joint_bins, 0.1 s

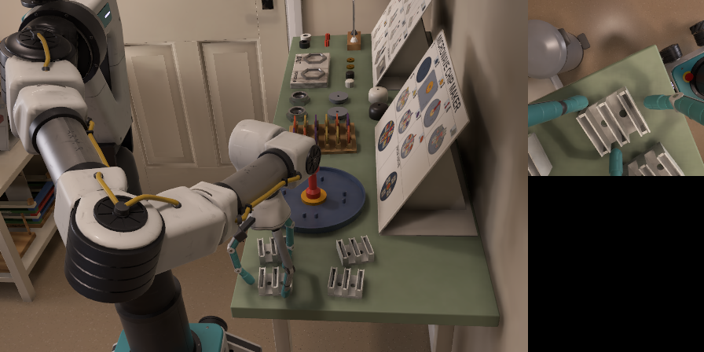R joints 73 62 -94 123 -108 79 121, 348 -205 879, 0 0 -100, -54 84 -1, 71, tips 0 -42 199, 36 21 199, -36 21 199. Torso joints 429. Base. Camera 477 -1017 1680, -13 81 -57, 99 9 -9

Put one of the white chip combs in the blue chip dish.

128 128 128 128 128 128 128 79 128 132 128 125 126 128 131 126 128 128 128 128 128
